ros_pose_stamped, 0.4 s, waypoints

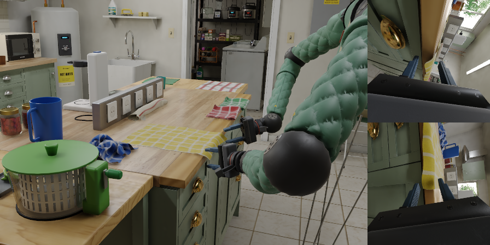R 552 -147 906, 83 51 -24, 20 12 97, 47. L 557 131 906, 82 -52 -23, 20 -12 97, 50. Base. Camera 259 1327 1400, 31 -91 -28, -95 -32 2
right_pose: {position: {x: 0.5518, y: -0.1470, z: 0.9058}, orientation: {x: 0.384, y: 0.686, z: 0.539, w: 0.303}}
right_gripper: {position: 0.0470}
left_pose: {position: {x: 0.5569, y: 0.1310, z: 0.9064}, orientation: {x: 0.688, y: 0.378, z: 0.297, w: 0.544}}
left_gripper: {position: 0.0500}
base: {forward: 0.0000, left: 0.0000, turn_left: 0.000}

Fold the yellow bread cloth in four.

right_pose: {position: {x: 0.5575, y: -0.1421, z: 0.9068}, orientation: {x: 0.387, y: 0.690, z: 0.534, w: 0.300}}
right_gripper: {position: 0.0300}
left_pose: {position: {x: 0.5639, y: 0.1265, z: 0.9066}, orientation: {x: 0.691, y: 0.381, z: 0.294, w: 0.539}}
left_gripper: {position: 0.0300}
base: {forward: 0.0000, left: 0.0001, turn_left: 0.000}
